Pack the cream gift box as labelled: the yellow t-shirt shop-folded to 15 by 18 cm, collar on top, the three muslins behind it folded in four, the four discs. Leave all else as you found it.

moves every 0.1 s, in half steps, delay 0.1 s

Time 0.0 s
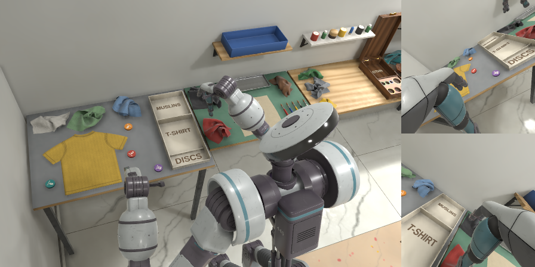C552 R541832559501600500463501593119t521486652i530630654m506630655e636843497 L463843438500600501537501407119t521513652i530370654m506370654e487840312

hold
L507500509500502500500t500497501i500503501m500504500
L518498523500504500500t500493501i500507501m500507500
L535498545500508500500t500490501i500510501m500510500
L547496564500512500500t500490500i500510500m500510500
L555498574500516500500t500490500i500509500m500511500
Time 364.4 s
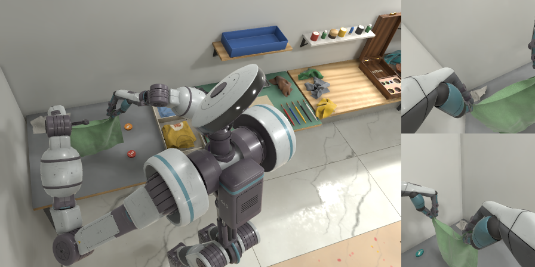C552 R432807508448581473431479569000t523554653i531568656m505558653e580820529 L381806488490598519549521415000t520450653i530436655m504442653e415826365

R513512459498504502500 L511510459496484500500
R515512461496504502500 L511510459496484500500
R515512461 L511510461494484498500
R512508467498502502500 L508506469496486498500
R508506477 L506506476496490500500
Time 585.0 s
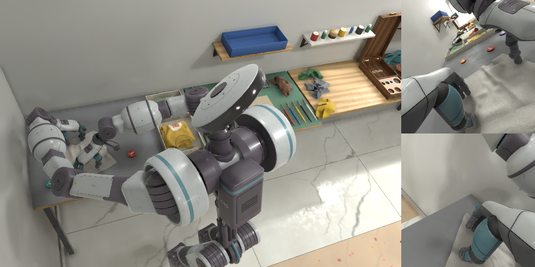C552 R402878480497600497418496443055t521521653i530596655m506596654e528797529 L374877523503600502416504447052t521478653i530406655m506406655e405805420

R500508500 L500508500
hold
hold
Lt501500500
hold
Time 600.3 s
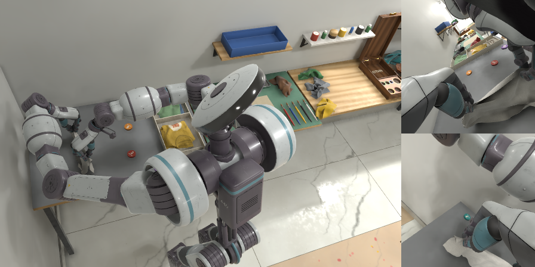C552 R400851483497600498414496449000t520546654i531560654m505560654e528783536 L377850524504600503414505449000t521452654i530437655m506443653e399799414

R502458502 L500458504
R502464502 L500464504
R500474502e497480508 L500474502
R500488500 L502488500
L500496500
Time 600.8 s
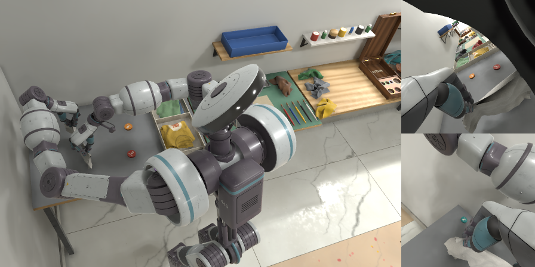C552 R400843483497600498414496449000t520546654i531560654m505560654e528778539 L377842524504600503414505449000t521452654i530437655m506443653e398797414

R500500500
hold
hold
hold
hold
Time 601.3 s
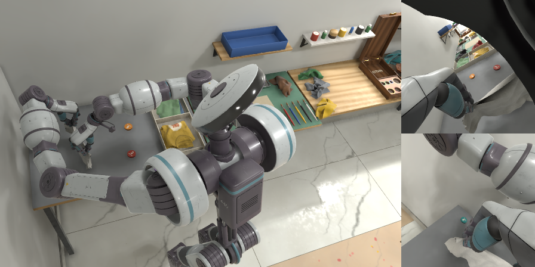C552 R400843483497600498414496449000t520546654i531560654m505560654e528778539 L377842524504600503414505449000t521452654i530437655m506443653e398797414

hold
hold
hold
hold
hold
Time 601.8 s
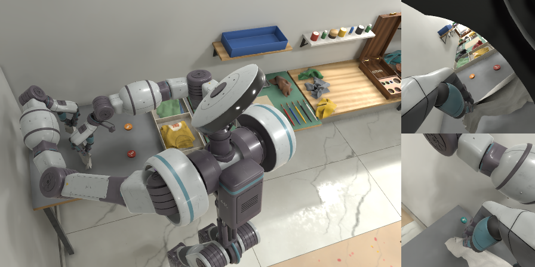C552 R400843483497600498414496449000t520546654i531560654m505560654e528778539 L377842524504600503414505449000t521452654i530437655m506443653e398797414

hold
hold
hold
hold
hold
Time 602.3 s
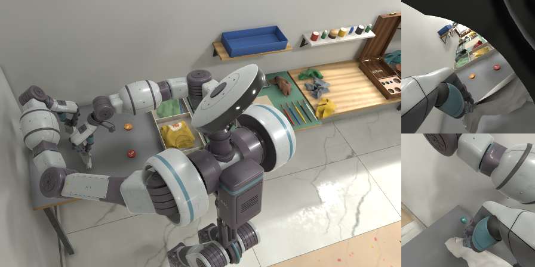C552 R400843483497600498414496449000t520546654i531560654m505560654e528778539 L377842524504600503414505449000t521452654i530437655m506443653e398797414

hold
hold
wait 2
R500510500 L500510502
R502520502 L502522504
R508536505 L506536506
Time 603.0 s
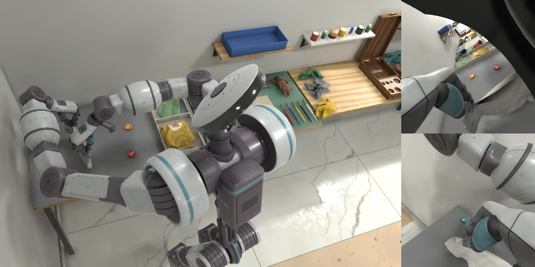C552 R400846483497600498414496449000t520546654i531560654m505560654e528779538 L378845525504600503414505449000t521452654i530437655m506443653e398797415

R511542509 L509542509
R517546509 L515542509500500502500e508510505
R519542509500500502500 L521540510
R525536510498500504500 L525534510498500504500
R533536512498502506500 L533538512496500506500
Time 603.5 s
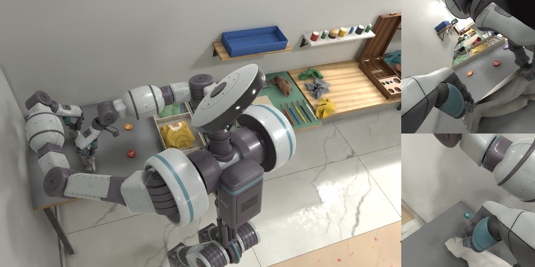C552 R404855485496600497414495449000t520546654i531560654m505560654e533785538 L381854527503600502414504449000t521452654i530437655m506443653e401800416

R537534515495502508500 L537534515495500508500
R539532517495500508500 L537530517497500508500
R537532515496500506500e547520511 L537530515498500506500
R535530515496500506500e545516511 L537530515498500506500
R535530515495502508500 L537530515495502508500
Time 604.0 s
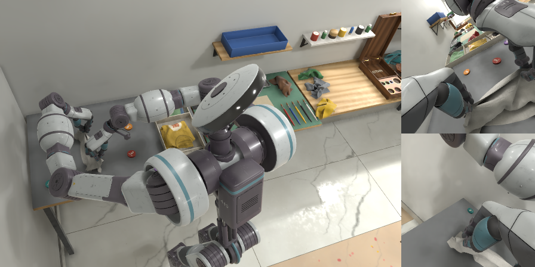C552 R414864489489599493414487450000t520546654i531560654m505560654e545791541 L391863531496600498414496449000t519449653i530438655m506443652e404805418

R537530517495502508500 L537530515495502508500
R537528517495502508500 L539528517495502508500
R537528515495502508500 L539528515495502508500
R537528515495502508500 L541526517495502508500
R537526515495502508500 L541526517495502508500
